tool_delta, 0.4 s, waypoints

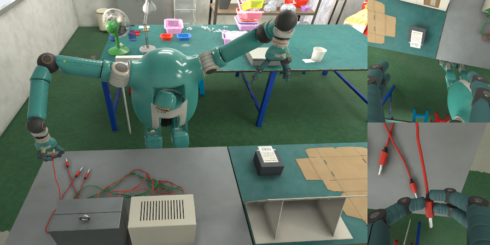R -633 965 835, -2 100 8, -97 0 -25, 5, tips 0 -12 128, 12 8 130, -12 12 130. L 367 530 902, 0 100 0, -98 0 -21, 126, tips 0 75 145, 12 -74 147, -12 -74 147. Base. Camera 1052, 1 65 76, 100 -2 0

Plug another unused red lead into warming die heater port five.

R566453482493500411495t500523483i500479486m500478486 L501500500 B500500500
